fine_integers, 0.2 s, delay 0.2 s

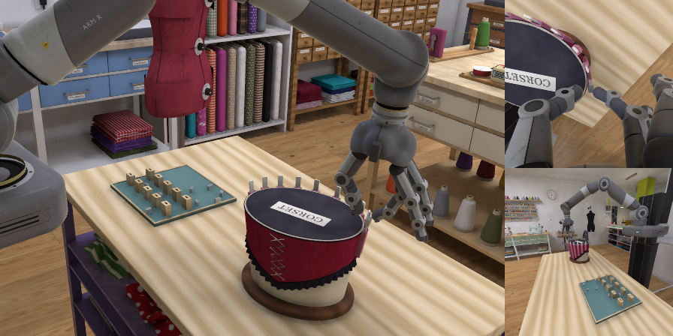R 602 -376 1014, -3 6 -100, 36 -93 -6, 16, tips 0 -22 175, 30 103 172, 0 17 178, -30 103 172. Base. Camera -201 -898 1520, 63 65 -42, 73 -68 4
60208,-37629,101397,-30302,-5608,246,1597,0,-2226,17518,3034,10326,17186,0,1700,17771,-3034,10337,17248,0,0,0

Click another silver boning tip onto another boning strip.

58619,-29584,103244,-30564,-4518,165,1821,0,-2167,17514,3034,12342,15712,0,1919,17776,-3034,12338,15773,2,2,-2
